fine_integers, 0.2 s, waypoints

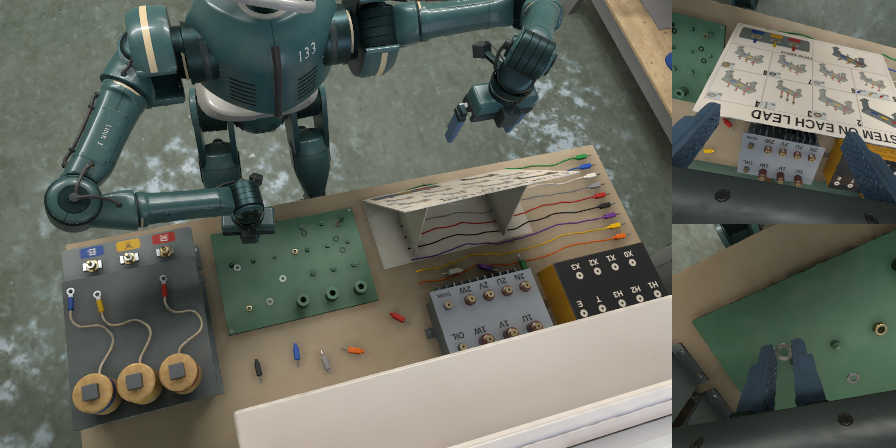R 323 -97 840, 0 1 -100, 17 99 1, 15. L 330 349 1182, 0 0 -100, 0 100 0, 110. Base. Camera 763 -141 1987, -35 20 -92, 25 96 11
32255,-9729,84050,-2654,-31284,-88,1535,32981,34923,118160,-26,31413,-16,11000,0,0,0

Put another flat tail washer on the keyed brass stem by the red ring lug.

32465,-13510,87471,-2655,-31258,-23,1152,32949,34896,118170,-26,31412,-10,11000,-5,0,0
